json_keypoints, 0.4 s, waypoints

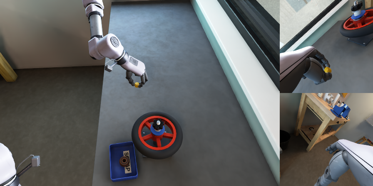R 618 68 81, 0 0 -100, 100 0 0, 96, tips 15 -12 123, 26 105 124, 5 106 125, -16 106 122, -40 102 103. L 241 519 100, 0 1 -100, -47 -88 -1, 15, tips 15 -32 124, 22 -62 125, 5 -62 125, -11 -41 62, -27 -39 56. Base. Camera 789 349 735, -60 20 -77, 34 94 -1
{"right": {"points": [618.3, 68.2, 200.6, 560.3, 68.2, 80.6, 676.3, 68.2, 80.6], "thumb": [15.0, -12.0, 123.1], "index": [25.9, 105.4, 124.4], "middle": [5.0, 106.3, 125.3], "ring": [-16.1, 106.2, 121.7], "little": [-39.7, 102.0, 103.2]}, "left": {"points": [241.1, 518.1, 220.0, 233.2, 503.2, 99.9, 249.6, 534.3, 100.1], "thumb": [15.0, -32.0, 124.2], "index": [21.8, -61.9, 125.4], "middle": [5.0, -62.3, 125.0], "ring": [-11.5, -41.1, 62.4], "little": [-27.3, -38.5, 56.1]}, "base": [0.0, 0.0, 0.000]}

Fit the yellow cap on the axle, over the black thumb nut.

{"right": {"points": [618.8, 68.1, 201.0, 560.8, 68.0, 81.0, 676.8, 68.0, 81.0]}, "left": {"points": [389.3, 514.6, 294.4, 384.7, 506.3, 174.3, 394.0, 524.0, 174.4], "thumb": [15.4, -35.2, 123.4], "index": [21.7, -59.8, 124.8], "middle": [5.0, -61.7, 124.6], "ring": [-11.4, -41.1, 62.3], "little": [-27.1, -38.6, 56.0]}, "base": [-0.1, -0.1, 0.000]}
